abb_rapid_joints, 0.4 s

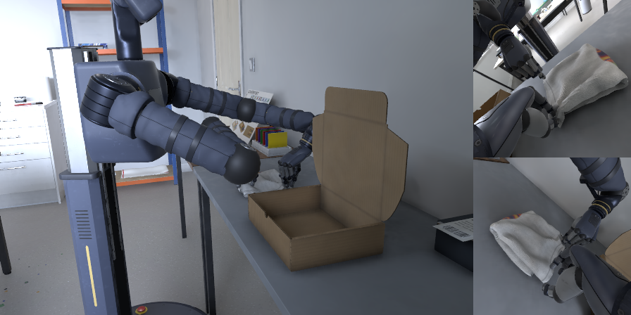R joints 63 5 -93 119 26 -98 87, 357 105 44, 0 0 -100, 94 34 0, 19, tips 15 24 124, 15 71 125, 6 44 74, -10 40 66, -21 39 59. L joints 70 25 -78 66 105 -104 -117, 505 141 28, 0 0 -100, 94 34 0, 0, tips 16 -41 123, 17 -55 124, 7 -45 63, -11 -43 56, -22 -42 51. Torso joints 637. Base. Camera 419 -1044 433, -7 96 -25, 100 7 -4
T_ROB_R: MoveAbsJ [63.1,5.4,-93.3,118.7,26.4,-97.8,87.3], vmax, fine, tool0;
T_ROB_R: g_MoveTo 18.5;
T_ROB_R: Set_thumb [14.6,23.7,124.3];
T_ROB_R: Set_index [15.1,70.6,125.2];
T_ROB_R: Set_middle [6.0,44.0,73.9];
T_ROB_R: Set_ring [-10.2,39.9,65.7];
T_ROB_R: Set_little [-21.2,38.7,59.2];
T_ROB_L: MoveAbsJ [69.9,24.8,-78.4,66.1,104.5,-103.8,-117.4], vmax, fine, tool0;
T_ROB_L: g_MoveTo 0.0;
T_ROB_L: Set_thumb [15.6,-40.8,123.0];
T_ROB_L: Set_index [16.7,-54.6,124.3];
T_ROB_L: Set_middle [6.8,-45.0,63.0];
T_ROB_L: Set_ring [-10.5,-42.7,55.8];
T_ROB_L: Set_little [-22.0,-42.0,50.9];
Set_torso [636.8];
Set_base [0.0,0.0,0.0];

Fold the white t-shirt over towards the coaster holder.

T_ROB_R: MoveAbsJ [62.5,5.4,-94.1,118.1,25.4,-97.0,87.4], vmax, fine, tool0;
T_ROB_R: g_MoveTo 18.6;
T_ROB_R: Set_thumb [14.7,23.5,124.4];
T_ROB_R: Set_index [14.3,70.2,125.2];
T_ROB_R: Set_middle [5.9,43.9,73.3];
T_ROB_R: Set_ring [-10.3,40.0,65.9];
T_ROB_R: Set_little [-20.8,38.8,59.0];
T_ROB_L: Set_thumb [17.5,-61.2,113.9];
T_ROB_L: Set_index [20.4,-33.3,114.1];
T_ROB_L: Set_middle [6.7,-44.5,63.2];
T_ROB_L: Set_ring [-10.8,-42.7,55.6];
T_ROB_L: Set_little [-21.6,-42.0,50.9];
Set_base [0.1,0.0,0.0];
